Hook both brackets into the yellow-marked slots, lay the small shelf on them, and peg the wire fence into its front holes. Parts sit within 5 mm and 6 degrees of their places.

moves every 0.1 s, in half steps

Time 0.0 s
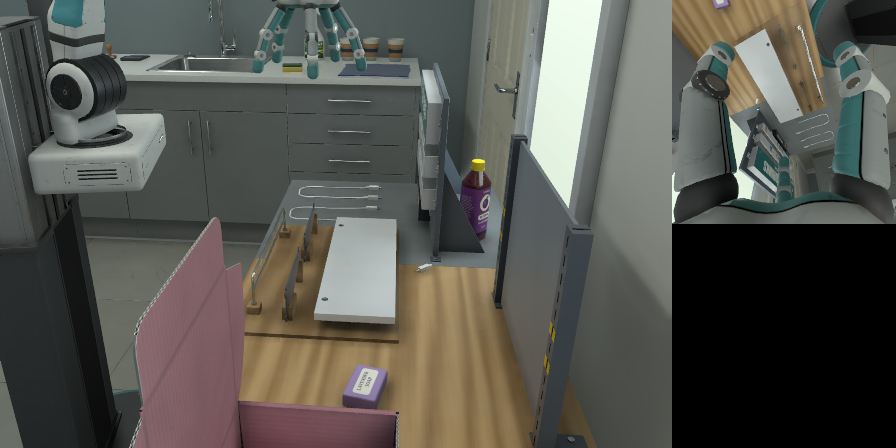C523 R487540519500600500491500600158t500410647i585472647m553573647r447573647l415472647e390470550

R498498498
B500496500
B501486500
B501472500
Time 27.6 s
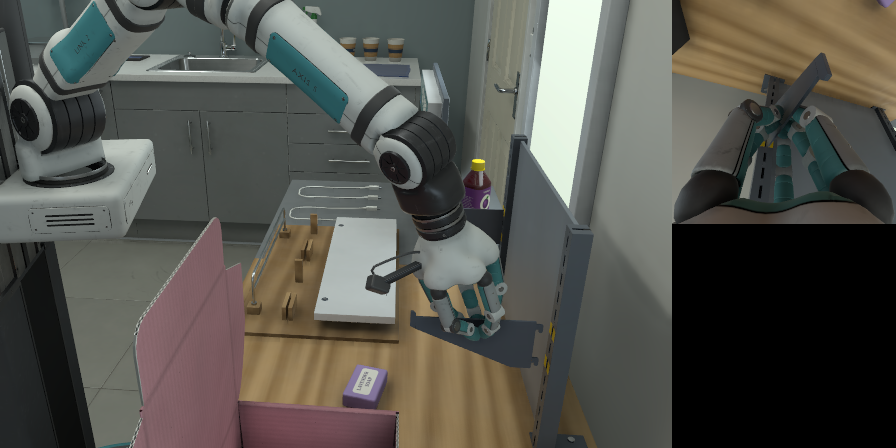C523 R542606417537593504561473575001t500488645i509497648m502503649r494508648l490495645e442502463

R514502497
Rt501517489i466509469l519513486
hold
hold
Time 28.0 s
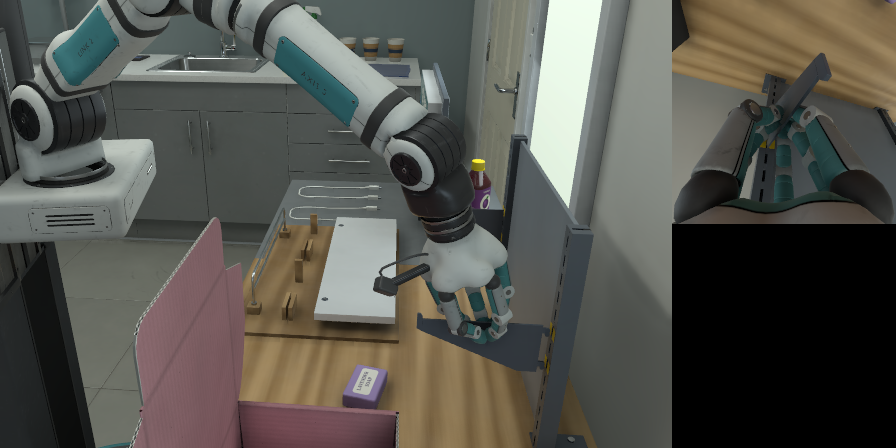C523 R544607416536593504561474575001t500488645i509497647m502503649r494508648l490495645e444504463

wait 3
R498496502
R499496504i465509468
hold
hold
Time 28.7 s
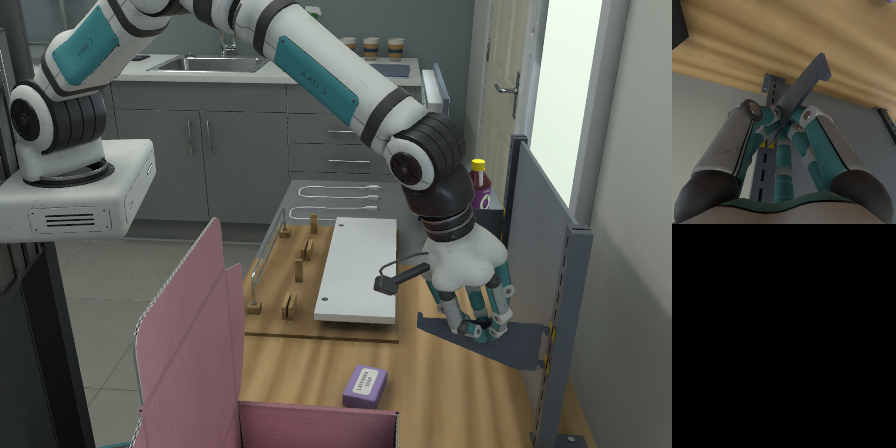C523 R544607417536593504561474575001t500488645i509497647m502503649r494508648l490495645e444503463

hold
R498496500
R502496502502500498500
R506496501
R510496500
R510496500
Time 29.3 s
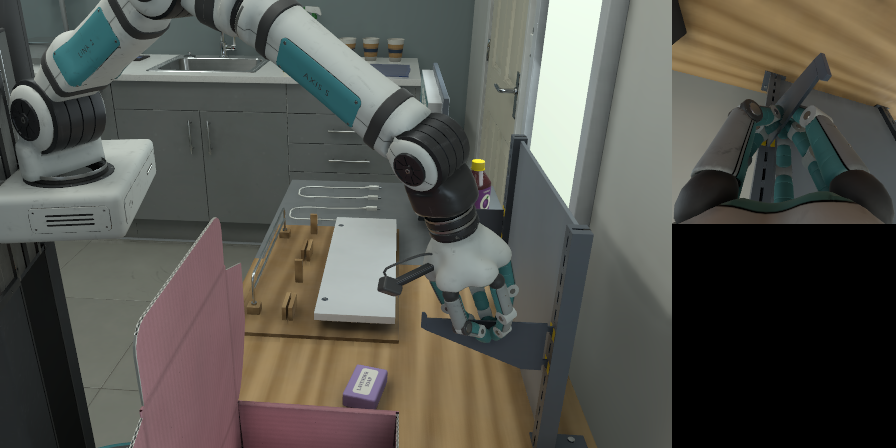C523 R546607416537593505561472575001t500488645i509497647m502503649r494508648l490495645e445505463

R508498500
R504500501i465509467l518513486
R500502502
R498506500
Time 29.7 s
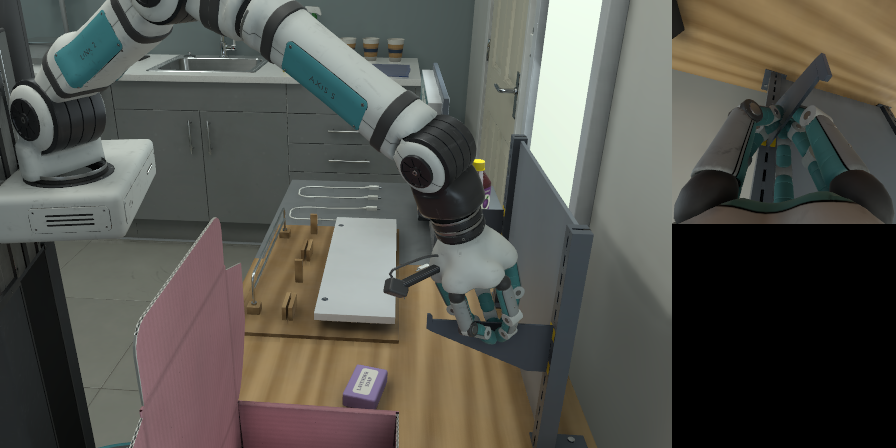C523 R547607416536593505561472575001t500488645i509497647m502503649r494508648l490495645e446506462

R498508500
hold
hold
R498498502i470510476l520513485
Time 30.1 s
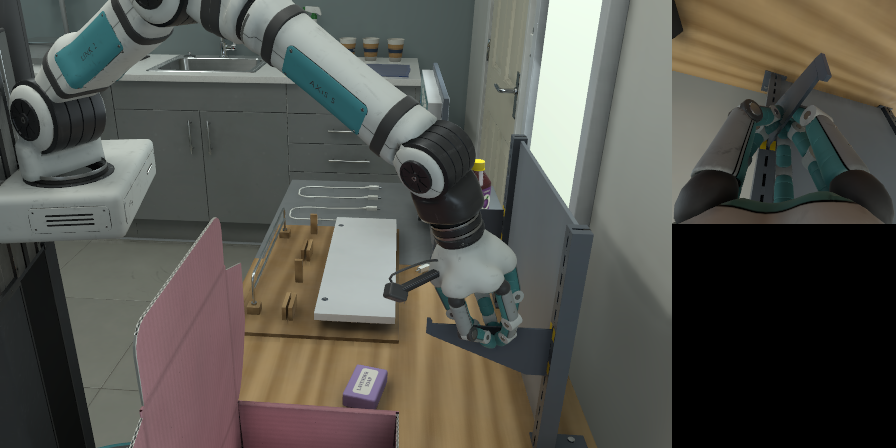C523 R547609416537593505561472575001t500488645i509497647m502503649r494508648l490495645e446506462

Ri469509474l519513485
hold
hold
R498500500t500509495i482505488m490485489r511485489l510507494
R500502500t500501500i499500500m500499500r500499500l501500500
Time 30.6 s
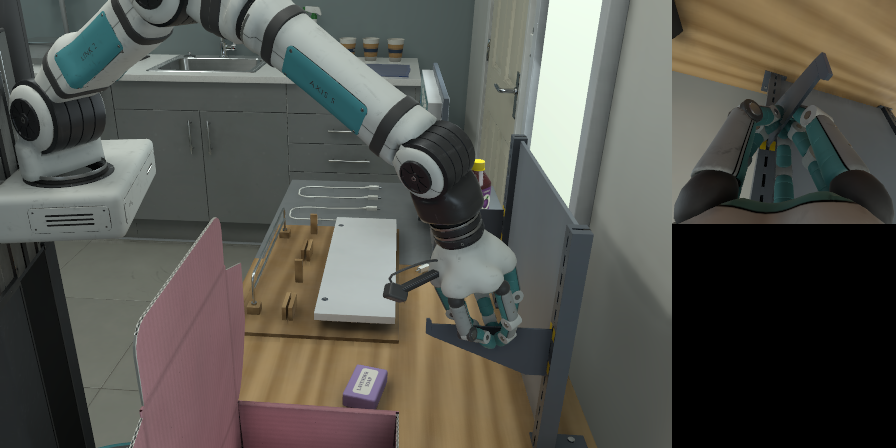C523 R547609416537593504561472575002t500488646i510497648m502503649r494509649l490495645e446506462

Rt500499500i501500500m500501499r499500500l499500500
Rm500501497r499500499l499500500
R498502502t500500499m500501496l499500499
Rt500499500i499500499m501501498r500499499
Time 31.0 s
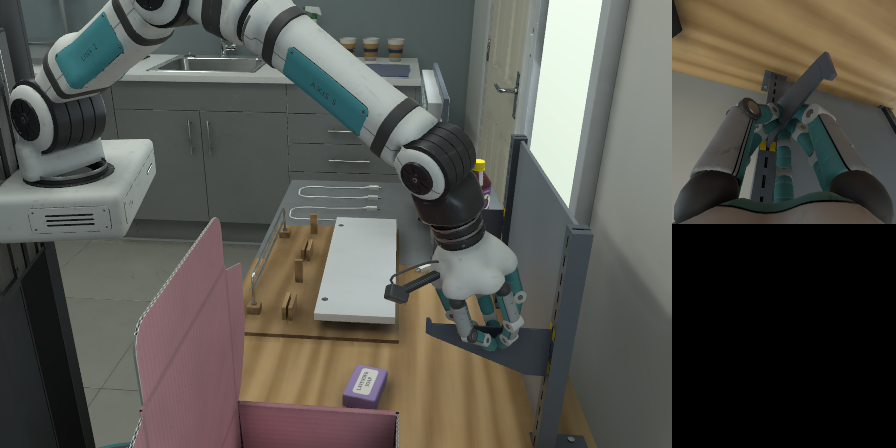C523 R547609416537593504561472575007t500486646i513497649m503505647r492512649l488494645e446507462

R497498505t500495499i502499499m503504499r498502499l495499500
Rt500490500i508497498m507509500r495506498l490498500
R498498502t500486500i510496498m511514500r494509498l484497501
R496494503t500489501i511496499m511514501r494509499l488498501
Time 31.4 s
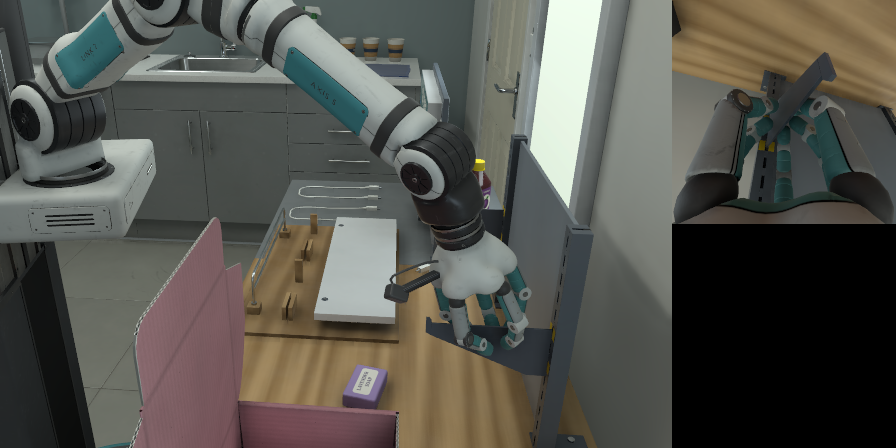C523 R547609417537593505561472575028t500474646i520494646m510515646r487518647l476492646e446507462

R490478502t500495501l494499501
R484460501t500500501l500500501
R478452503500504502500t500502500i501499500
R476454511501506504500t500499500i503499500m502503500r498502500l499500500
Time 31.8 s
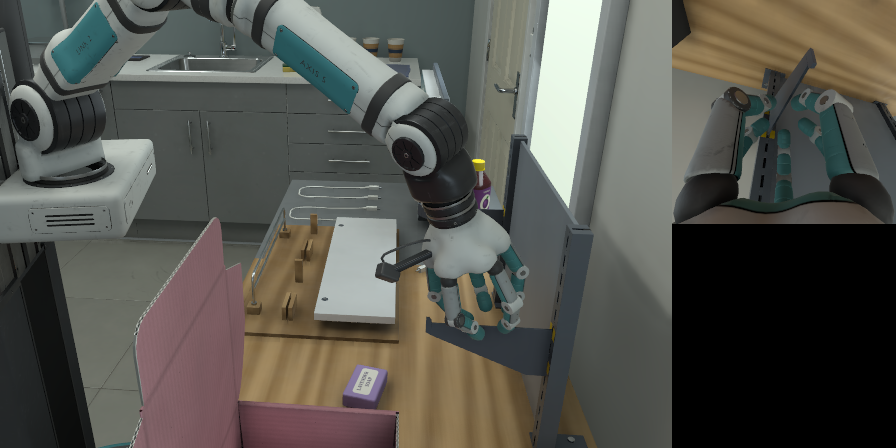C523 R544602417536593504562473573039t500472647i526492647m516522647r484522647l474491647e443502464

R467448529502514508500t500495500i506498500m504505500r496505500l495498500
R459440549502522512500t500492500i509497500m505507500r495507500l491497500
R453446567503528514500t500490500i510497500m506509500r494509500l489497500
R450464582503530514500t500489500i511496500m507509500r493509500l489496500
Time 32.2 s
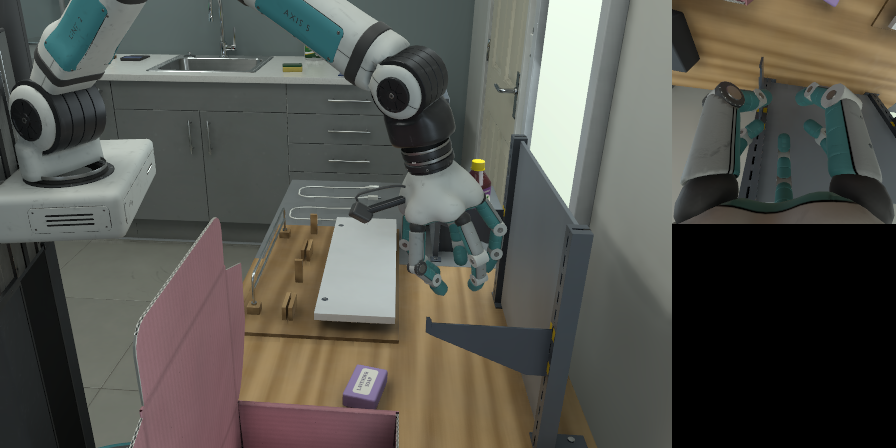C523 R535591429529596500576477561059t500462647i535489647m522530647r478530647l465489647e436491472

R454486593503528514500t500489500i511496500m507510500r493510500l489496500
R458504601505526513500t500489500i511496500m507510500r493510500l489496500
R462520604504524511500t500489500i511497500m507510500r493510500l489497500
R464528601504522509500t500489500i511497500m507510500r493510500l489497500
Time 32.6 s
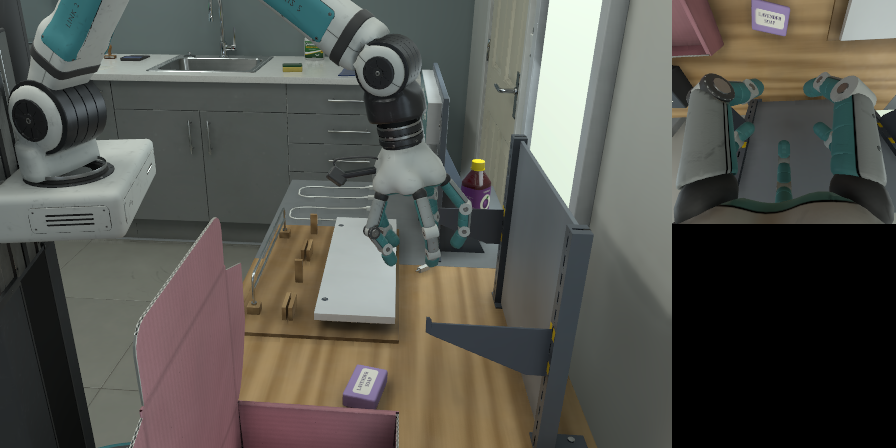C523 R526593451520598498588483544087t500448647i548484647m530541647r470541647l452484647e430483482

R468534601504522509500t500489500i512496500m507510500r493510500l489496500
R469538598504520507500t500489500i512496500m507509500r493509500l489496500
R471540598504518507500t500489500i511496500m507509500r493509500l489496500
R474540599504518507500t500489500i511496500m507509500r493509500l488496500
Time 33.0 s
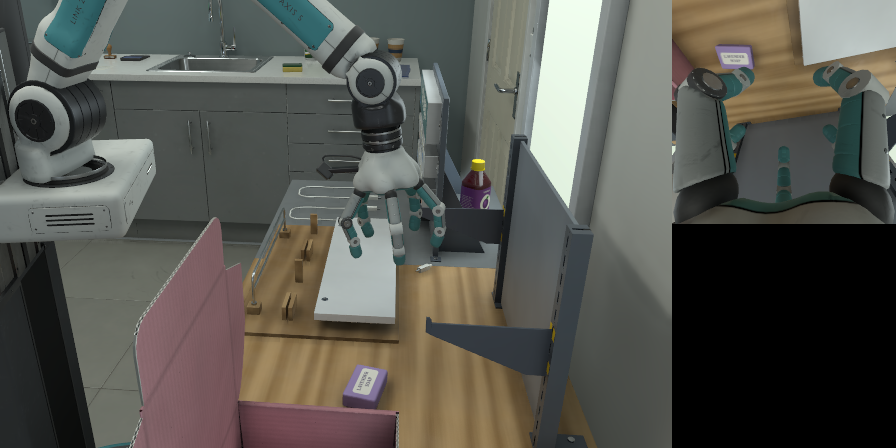C523 R520602472514599497595488530115t500434647i562480647m538553647r462553647l438480647e429481490

R476542599504518507500t500489500i511496500m507510500r493510500l488496500
R478542599503518505500t500489500i511497500m507510500r493510500l489497500
R480542598503518505500t500488499i511497499m507509499r493509499l489497499
R482542600504518507500t500488499i511497499m506509499r494509499l489497499
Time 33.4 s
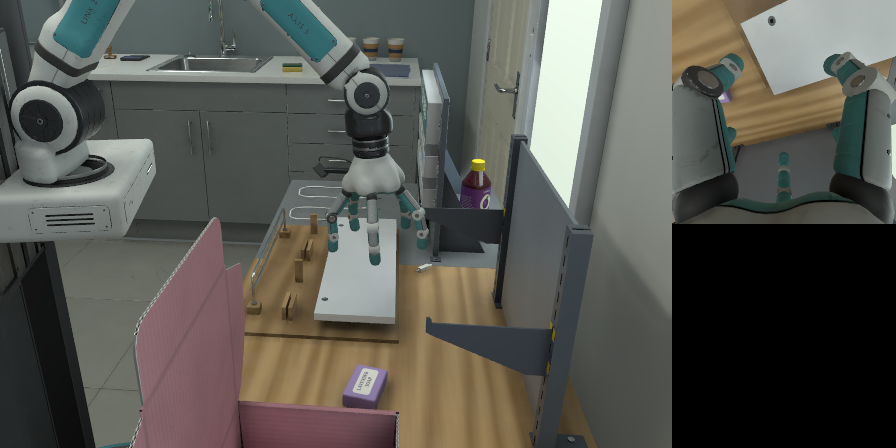C523 R515611494509600497598492516144t500419647i576476647m547564647r453564647l424476647e432482498

R486544601503518505500t500492500i511496499m506509499r494509499l489496499
R490544600503518505500t500493500i508497500m505507500r495507500l492497500
R492542600505518505500r497504500
R496542599505518505500
